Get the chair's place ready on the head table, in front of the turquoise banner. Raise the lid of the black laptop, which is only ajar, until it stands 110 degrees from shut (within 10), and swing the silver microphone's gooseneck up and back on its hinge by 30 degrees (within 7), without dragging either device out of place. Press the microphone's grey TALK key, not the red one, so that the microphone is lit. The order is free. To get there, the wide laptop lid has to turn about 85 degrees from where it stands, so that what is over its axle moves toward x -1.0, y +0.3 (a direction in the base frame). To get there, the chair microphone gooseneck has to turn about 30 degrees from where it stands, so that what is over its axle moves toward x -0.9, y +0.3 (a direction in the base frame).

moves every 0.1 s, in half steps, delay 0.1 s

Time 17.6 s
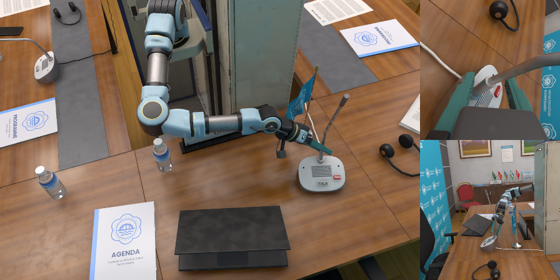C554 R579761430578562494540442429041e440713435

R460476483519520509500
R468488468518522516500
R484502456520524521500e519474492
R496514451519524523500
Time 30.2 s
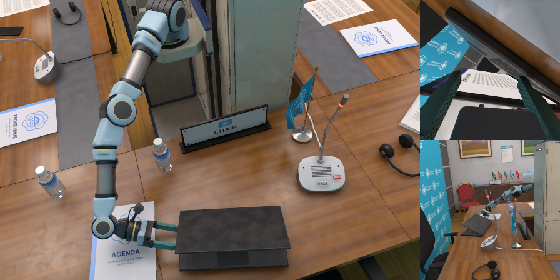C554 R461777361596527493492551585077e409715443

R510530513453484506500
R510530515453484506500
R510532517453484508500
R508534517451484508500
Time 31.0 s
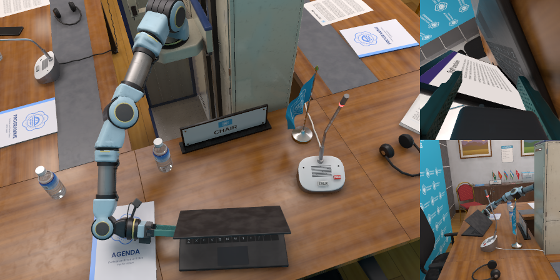C554 R462773365598518500485584552075e411719443

R504540517457488505500
R504538513467492506500
R505522505489498509500
R506508499509502509500
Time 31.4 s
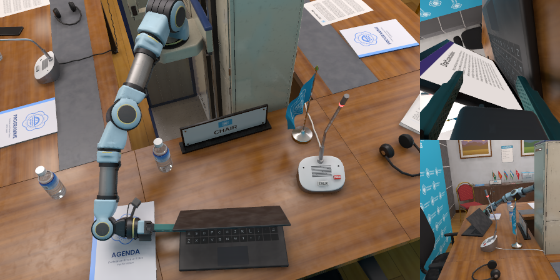C554 R462773368599515504484593533073e412721444

R506502499523504511500
R505502505528506514500
R503504510530506514500
R498508516529506512500
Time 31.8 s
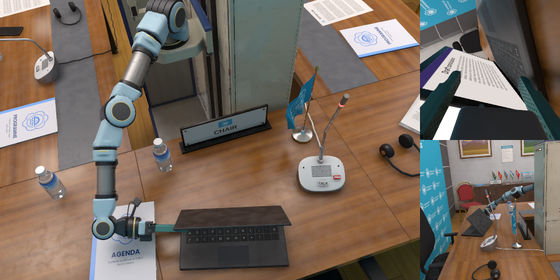C554 R463773368598519503481586547079e407715443

R499518510517504508500
R499528508503500504500
R499536506492496503500
R501542506481496504500
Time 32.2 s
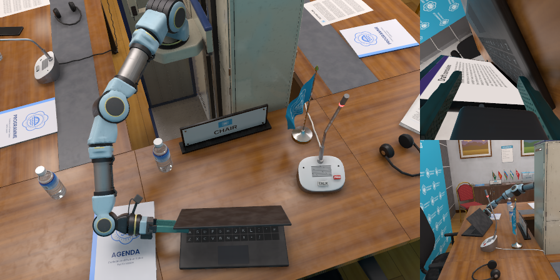C554 R462774370597523504479578558075e405712444

R501542510471494504500
R502540514463492507500
R502540516457490509500
R504542517454490512500
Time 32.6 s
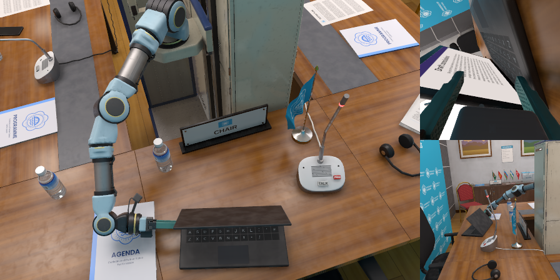C554 R462774371598520504480587546071e403713445

R506544519452490514500e470492512
R505548521450488516500e470496516
R505550521447488517500e472492513
R503548521448490515500e472488513
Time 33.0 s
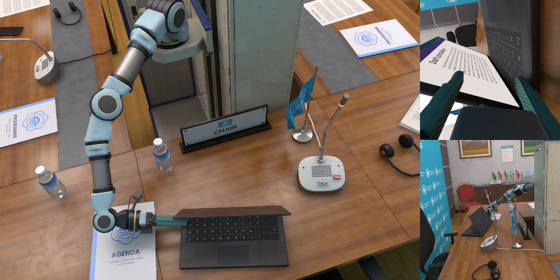C554 R462773374598519505480596522072e398712447

R505550521447494517500
R505550521447498517500
R505548521449498518500
R505550521449500518500
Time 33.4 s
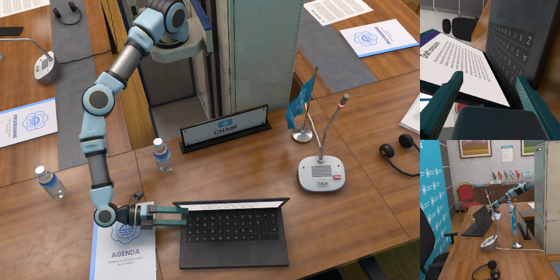C554 R462773378598520503480598493073e392710450

R505552521447500519500
R506554519447500521500
R506556519449502522500
R506558517451502522500
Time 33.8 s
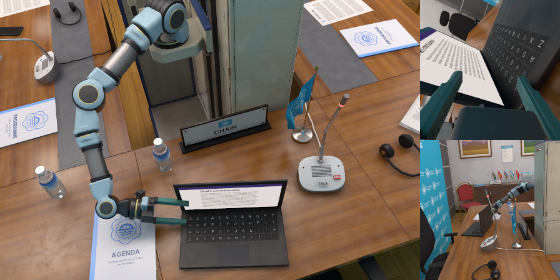C554 R462773381598521498480592466075e385709455

R506560515453504524500
R504560513458504525500
R505560509467506524500
R505558507475506523500
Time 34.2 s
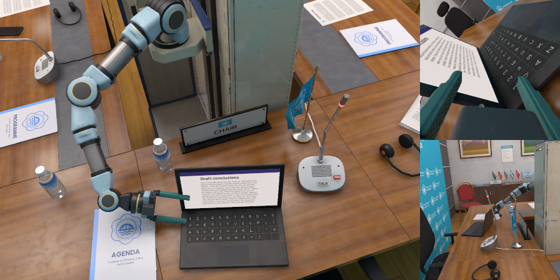C554 R462774385598521494479579442076e379711461

R506556503483508524500
hold
R504554499493508521500
hold
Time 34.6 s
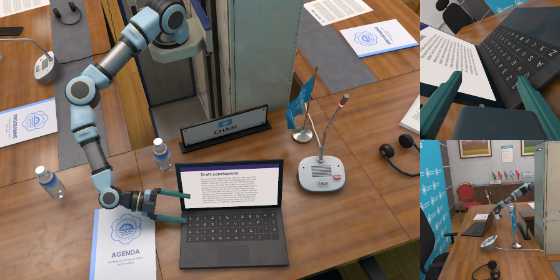C554 R463774386597521492479573435075e377712463

R504552499
R504550499
R504544499499510520500
R504532497504510519500
R504514497512512518500
R501494494520514517500
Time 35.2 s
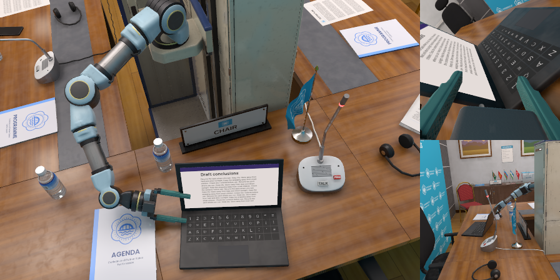C554 R463775386597522492478573435075e377712463

R474476497
R442464499507508511500
R423458502
R423456504501502508500
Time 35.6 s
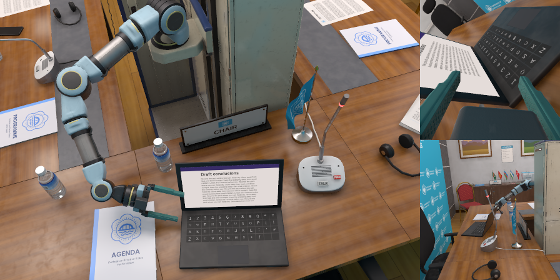C554 R455769385595529488469577443080e373702464

R436452510504502517500
R453446518507502527500
R467446522508502531500
R475448521508504533500
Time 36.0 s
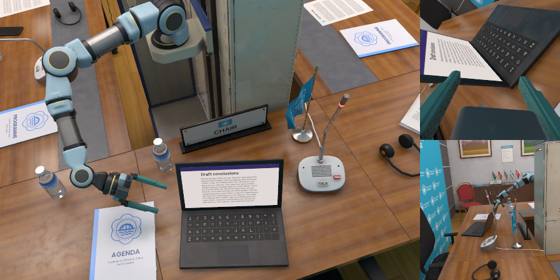C554 R442758388589543488458573447080e367686469

R481456520508504531500
R484460518509502527500
R488472513506500519500
R493482507503500510500
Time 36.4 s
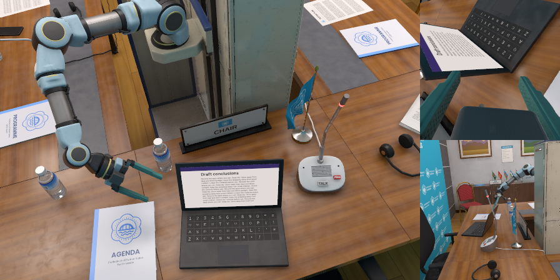C554 R437749392578562489441565452080e370661471

R498492504501500504500
hold
hold
hold
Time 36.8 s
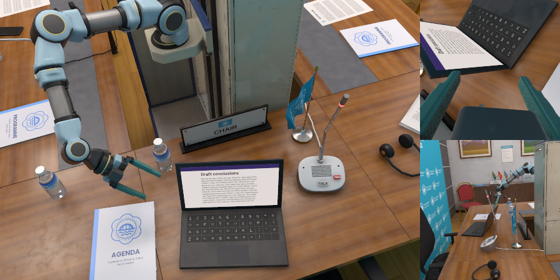C554 R437747392576564489439564453080e371656472

R502500502
hold
hold
hold
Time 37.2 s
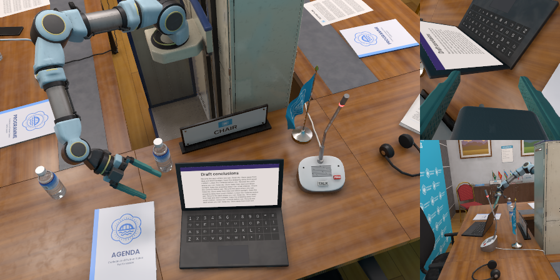C554 R437748392576564489440564453080e371656472

hold
hold
hold
hold
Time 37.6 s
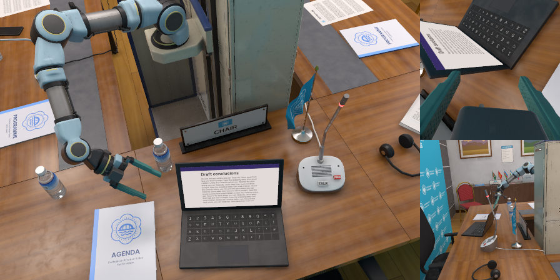C554 R437748392576564489440564453080e371656472

done
